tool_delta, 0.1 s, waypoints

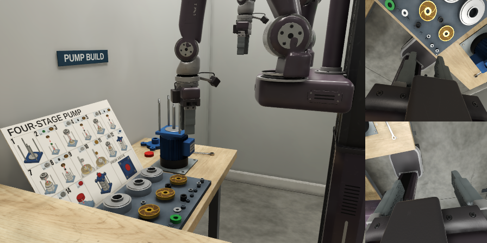R 266 25 1300, -1 100 0, 37 0 93, 94. L 15 232 803, 1 100 1, -23 0 97, 38. Base. Camera 1180, 0 26 97, 100 0 0

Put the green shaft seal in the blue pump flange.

R500499500500499501500 L545414586500500453500 B500500500
